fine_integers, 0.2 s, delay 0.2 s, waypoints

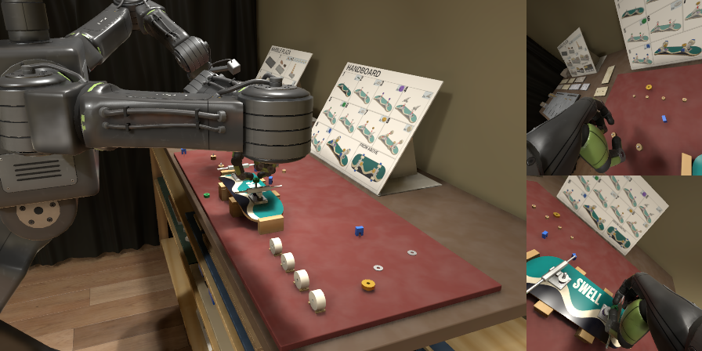R 405 -50 86, -1 0 -100, 100 6 -1, 2, tips 17 33 107, 18 57 108, 7 44 67, -10 41 60, -21 40 54. L 413 252 131, 0 0 -100, -69 -72 0, 12, tips 18 -28 107, 18 -66 108, 6 -43 74, -10 -41 66, -21 -39 59. Base. Camera 136 -851 425, 31 88 -36, 94 -34 -1
40485,-5032,8613,-21499,-22792,50,220,1746,3342,10681,1838,5690,10834,671,4434,6699,-969,4130,5991,-2113,4015,5418,41286,25189,13134,29153,-11659,59,1208,1756,-2784,10652,1788,-6638,10795,605,-4346,7419,-962,-4055,6645,-2096,-3907,5947,0,0,0

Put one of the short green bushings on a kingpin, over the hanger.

40602,-5186,8222,-21526,-22787,34,0,1748,3685,10501,1866,5355,10648,667,4375,6626,-979,4126,5941,-2084,4016,5380,41284,25203,13134,29187,-11604,90,1204,1753,-2766,10653,1788,-6642,10791,654,-4391,7414,-964,-4058,6652,-2160,-3878,5948,-32,13,0
